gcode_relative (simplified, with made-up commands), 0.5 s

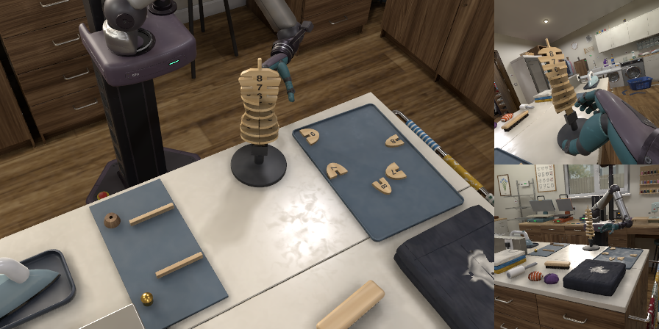R 462 252 1016, 86 -25 -44, -8 -93 37, 70, tips 15 5 124, 21 89 126, 4 89 125, -12 90 122, -27 89 109. Base. Camera 1324 -360 1950, -56 34 -75, 50 86 1

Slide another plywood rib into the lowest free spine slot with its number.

G91 G1 X19.5 Y-53.6 Z-31.4 A13.8 B-13.0 C-19.3 S69.9
